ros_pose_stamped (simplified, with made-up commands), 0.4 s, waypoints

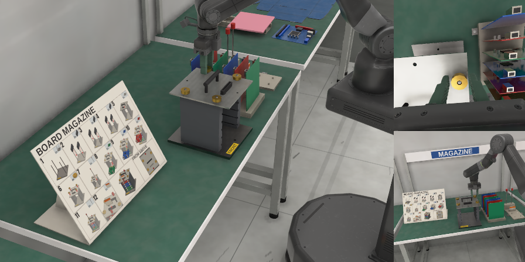R 486 401 1015, 0 0 -100, 25 -97 0, 37. Base. Camera -606 1737 1906, 54 -63 -55, -76 -65 0
pose: {position: {x: 0.4856, y: 0.4008, z: 1.0154}, orientation: {x: 0.992, y: 0.124, z: 0.000, w: 0.001}}
gripper: {position: 0.0372}
base: {forward: 0.0000, left: 0.0000, turn_left: 0.000}

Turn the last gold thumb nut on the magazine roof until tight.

pose: {position: {x: 0.4850, y: 0.4006, z: 1.0150}, orientation: {x: 0.998, y: 0.056, z: 0.001, w: 0.000}}
gripper: {position: 0.0250}
base: {forward: 0.0002, left: 0.0004, turn_left: 0.000}
